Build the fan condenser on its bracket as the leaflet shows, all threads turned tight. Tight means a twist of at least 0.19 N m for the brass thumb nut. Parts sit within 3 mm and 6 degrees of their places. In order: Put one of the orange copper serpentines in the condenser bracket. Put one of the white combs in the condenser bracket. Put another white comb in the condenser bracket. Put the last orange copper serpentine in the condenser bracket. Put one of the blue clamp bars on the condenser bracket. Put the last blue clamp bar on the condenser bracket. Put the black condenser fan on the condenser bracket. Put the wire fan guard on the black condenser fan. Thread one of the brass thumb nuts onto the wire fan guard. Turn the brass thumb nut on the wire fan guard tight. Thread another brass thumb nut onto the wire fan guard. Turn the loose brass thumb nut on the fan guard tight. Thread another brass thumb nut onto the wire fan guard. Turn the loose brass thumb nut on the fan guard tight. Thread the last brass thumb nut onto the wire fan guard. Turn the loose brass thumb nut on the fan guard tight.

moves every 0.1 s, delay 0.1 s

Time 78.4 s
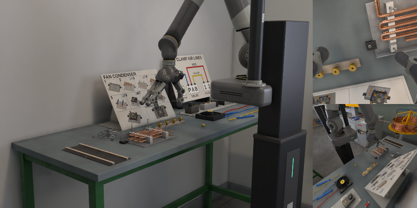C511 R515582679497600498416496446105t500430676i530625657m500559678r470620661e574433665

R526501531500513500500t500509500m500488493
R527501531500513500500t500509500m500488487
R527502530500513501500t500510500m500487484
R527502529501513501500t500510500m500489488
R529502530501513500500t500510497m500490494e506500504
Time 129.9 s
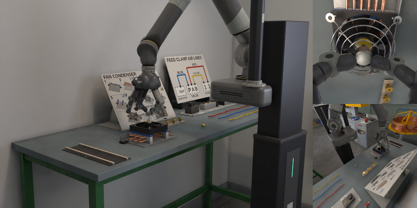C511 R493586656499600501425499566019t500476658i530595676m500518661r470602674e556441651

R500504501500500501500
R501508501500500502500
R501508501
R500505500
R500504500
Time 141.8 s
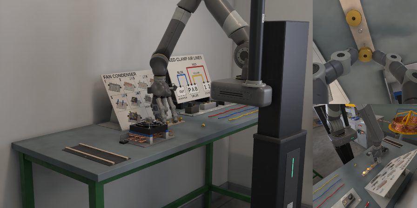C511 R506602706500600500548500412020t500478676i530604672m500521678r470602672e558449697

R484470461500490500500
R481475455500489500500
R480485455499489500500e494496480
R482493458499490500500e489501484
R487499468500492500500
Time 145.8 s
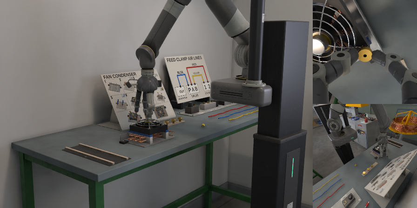C511 R492592675500600500473500596020t500478676i530603672m500521678r470603672e549446649

R500500500501551500500
R500500500500551500500
R500499501500551500500e497509475
R500499500501551500500
R500500500501547500500
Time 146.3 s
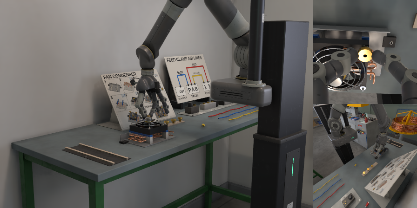C511 R492592675500600499574500567020t500478676i530603672m500521678r470603672e547450637

R500500500500528500500
R500499500500508500500
hold
hold
R500499500500500500500t500502499m500496499
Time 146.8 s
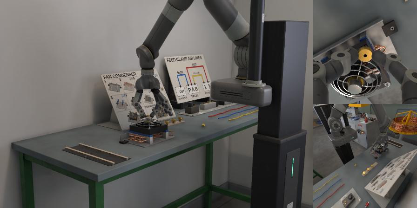C511 R492592675500600500596500528020t500478676i530603672m500521678r470603672e546453630

R501498500t500499500m500499500
R501497500t500498500m500502500
R500497500500497500500t500497500m500503500
R500498500500478500500t500496500m500504500
R500500501500458500500t500496500i500505497m500502500r500505497
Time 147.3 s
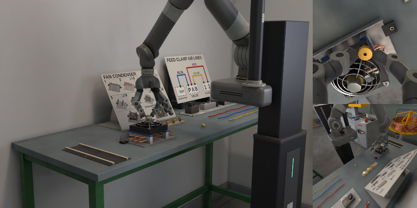C511 R492591675500600500594500535024t500475677i530603672m500523679r470603672e547452630

R501500501500450500500i500513492r500512493
R500499500500449500500t500499499i500516489r500514491
R500499500500449500500i500514489r500513491
R500500500500449500500i500509492r500511492
R501500500499449500500i500506495r500508494
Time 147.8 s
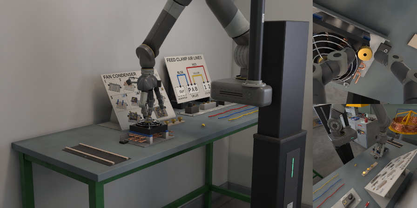C511 R492591675500600501524499597029t500473676i530619661m500525679r470617663e549447643

R501500500499449500500i500504497r500505496
R500499501500449500500
R500499500500449500500r500502498
R500500500500449500500
R500500500500449500500e502499514
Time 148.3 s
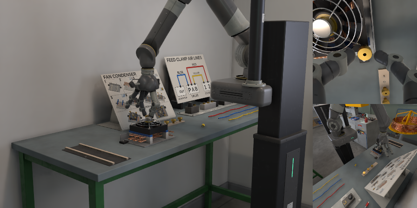C511 R492591675500600500431500572029t500473676i530624657m500525679r470623659e550445654

R501500500500449500500
R501500500500449500500
R500500501500450499500
R500500501500450499500
R500500500500449500500
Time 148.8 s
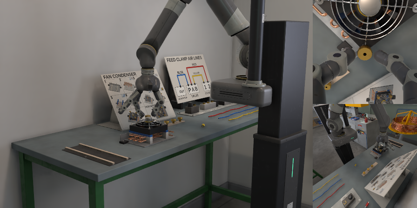C511 R492591675500600500402500481029t500473676i530624657m500525679r470623659e552444663

R500499500499449500500
R500500500500449500500
R500500500500449500500
R500500500500449500500
R500500501500449500500e501501513
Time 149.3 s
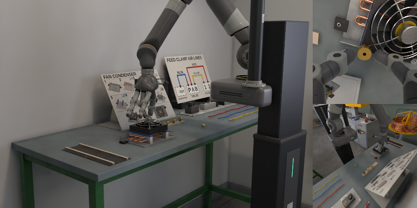C511 R492591675500600500464500407029t500473676i530624657m500525679r470623659e553444673

R501500501500450500500
R500500500500450500500
R500500500500449500500
R500500500500449500500
R500500500500449500500
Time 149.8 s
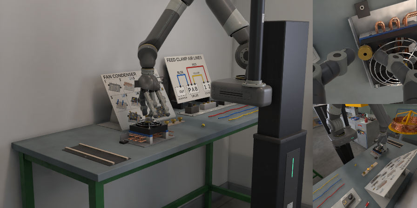C511 R492591675500600500559500419029t500473676i530624657m500525679r470623659e554445681

R500500500500453500500
R500500500500471500500
hold
hold
hold
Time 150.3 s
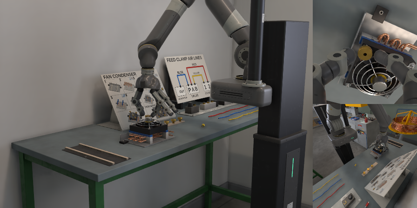C511 R492591675500600500593500463029t500473676i530624657m500525679r470623659e555447688

R500502501t500504500m500494499r500502498
R500503500t500505500
R500502500m500494499
Rt500505500m500499500
Rt500501500m500498500
R500501500500503500500t500503499i500496503m500493498r500500499
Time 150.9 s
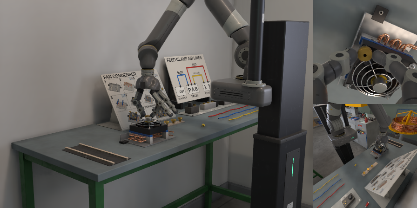C511 R492592675500600500593500462022t500477676i530624657m500522678r470622660e554447688

R500501500500522500500i500493506m500492497r500497503
R500500500500542500500t500504498i500493506m500491497r500495504e498496484
R500500500500550500500t500504499i500492506m500492498r500496503
R500500500500551500500i500492506r500496503
R500500500500551500500i500492506m500493498r500495503
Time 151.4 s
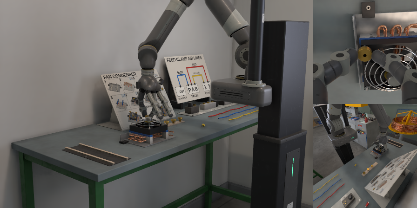C511 R492592675500600500560500420020t500477676i530617663m500521678r470616664e553446682

R500500500500551500500i500492505r500495503
R500500500500552500500r500495503
R500500500500552500500r500494504e497498481
R500500500500551500500i500497502r500494504
R500500500500551500500
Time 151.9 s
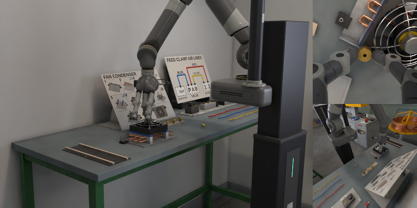C511 R492592675500600500464500407020t500477676i530606670m500521678r470609669e552444673

R500500500500551500500
R500500500500551500500
R500500500500551500500
R500500500500551500500
R500500500500551500500
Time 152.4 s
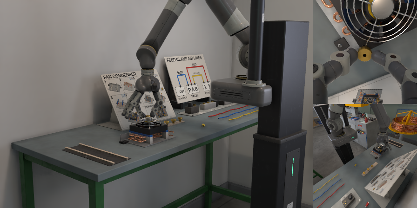C511 R492592675500600500402500480020t500477676i530604672m500521678r470605672e551444664

R500500500500551500500e498502480
R500500500500551500500
R500500500500550500500
R500500500500550500500
R500500500500551500500
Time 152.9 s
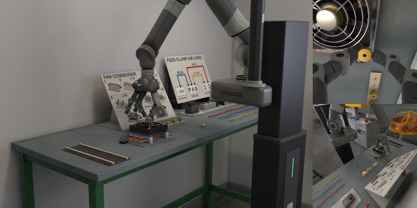C511 R492592675500600500430500571020t500477676i530604672m500521678r470605672e550445655

R500500500501551500500
R500500500501551500500
R500500500500551500500
R501500500500551500500
R501500500500551500500e497509474
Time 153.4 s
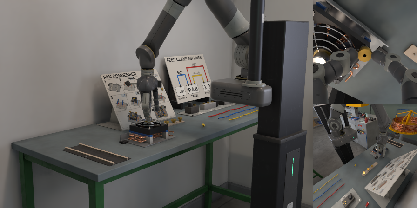C511 R492592675500600500522500597020t500477676i530604672m500521678r470605672e548448644

R500500500500551500500
R500500499501551500500
R500501500501547500500
R500500500500529500500
R500500500
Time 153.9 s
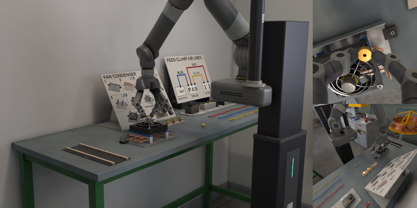C511 R492592675500600500593500536019t500477676i530604672m500520678r470605672e546453630

hold
hold
R500499500t500503499m500495499
R500498500500500500500t500501500m500498500
R500498500t500499500m500501500
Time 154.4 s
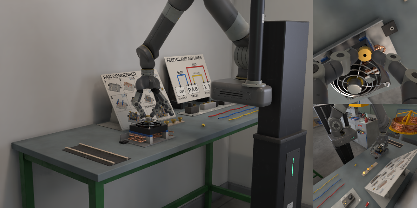C511 R492592675500600500596500528020t500477676i530604672m500521678r470605672e546453629

R500498500500496500500t500497500m500502500
R500498500500478500500t500496500m500503499
R500499500500458500500
R500500501500450500500i500504498r500504498
R500500500500449500500i500512492m500501500r500511492
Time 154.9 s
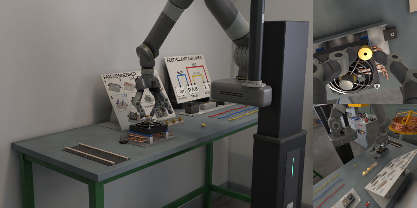C511 R492591675500600500587500550025t500475676i530604672m500523678r470605672e548451634

R500500500500449500500i500515490r500514490
R500499500500449500500i500513490r500512491
R501499500500449500500i500509492r500510492
R501500500499449500500i500505496r500506495
R500500500499449500500r500504496
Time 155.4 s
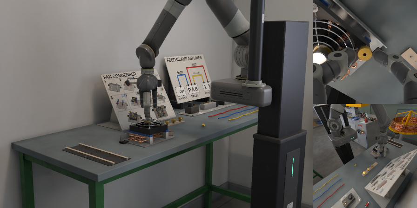C511 R492591675500600501494499600027t500473676i530619662m500524678r470620661e550446647

R500499501500449500500i500508493
R500500500500449500500i500505496
R500500500500449500500r500501499
R500500500500449500500
R501500500500450500500e501499514
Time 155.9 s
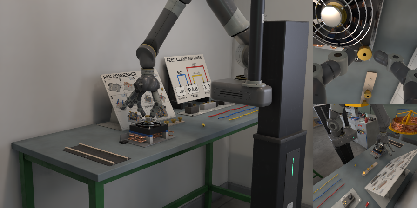C511 R492591675500600500412500548027t500473676i530624657m500524678r470624657e551444658

R501500500500450500500
R500500500500449499500
R500500501500449499500
R500500501500449500500
R500500500499449500500
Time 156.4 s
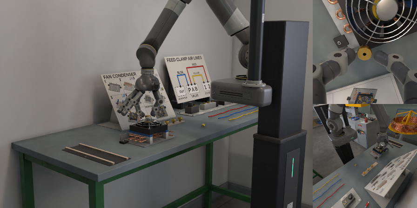C511 R492591675500600500412500452027t500473676i530625657m500524678r470624657e552444666

R500500500499450500500
R500500501500450500500e502501512
R501500500500449500500
R501500499500449500500
R500500501500449500500
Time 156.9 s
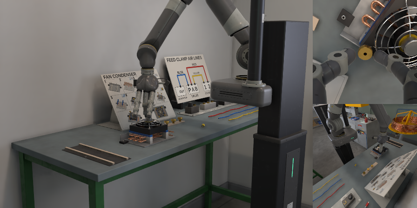C511 R492591675500600500493500400027t500473676i530625657m500524678r470624657e553444675

R500500501500449500500
R500499500500449500500
R500500499500449500500
R500500500500453500500
R500500501500472500500
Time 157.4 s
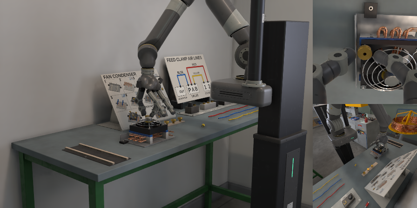C511 R492591675500600500580500440027t500473676i530625657m500524678r470624657e554446685

R500500500500491500500
R500500499
hold
Rt500505500m500496500
R500502500t500506500
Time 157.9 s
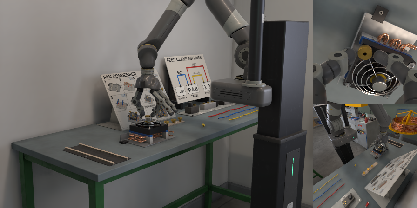C511 R492591675500600500593500463027t500473676i530625657m500524678r470624657e555447687

R500503500m500495500
Rt500506500m500495500
R500501500t500502499i500499501m500497499r500500501
Rt500504498i500495504m500494497r500496503
R501502500500504500500i500493506r500493506
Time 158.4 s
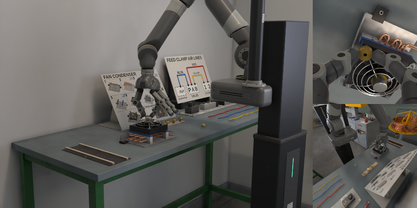C511 R492592675500600500593500463019t500478676i530625657m500521678r470625657e554447687

R501501500500522500500i500493506m500494498r500493506e498498491
R500500500500542500500t500503499i500492506r500492506
R500501500500551500500i500492506r500492506
R500501500500552500500r500492506
R500500500500551500500i500494504r500492505
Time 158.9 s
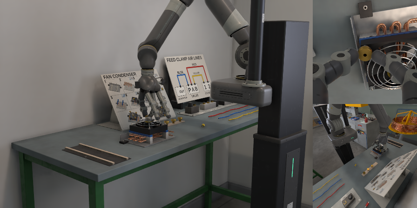C511 R492592675500600500552500414019t500478676i530613666m500521677r470613666e553446682

R500500500500551500500i500495503r500493505e498497481
R500501500500551500500
R500501500500551500500i500496502r500497502
R500500500500551500500
R500500500500551500500i500497502r500500499
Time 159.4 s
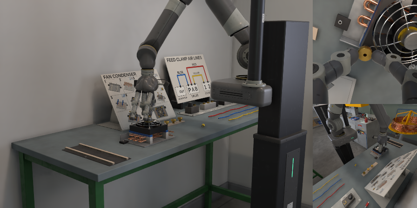C511 R492592675500600500465500406019t500478676i530607670m500521677r470606671e552444673

R500501500500551500500r500499500
R500501500500551500500
R500500500500551500500
R500500500500551500500e498501480
R500501500500551500500
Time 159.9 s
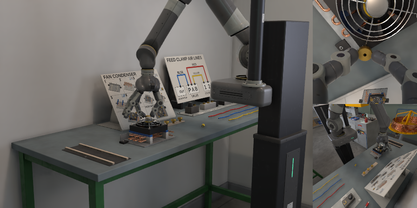C511 R492592675500600500401500489019t500478676i530604672m500521677r470604671e551444664

R500501500501551500500
R500500500500551500500
R500500500500551500500
R500501500500551500500
R500501500500551500500
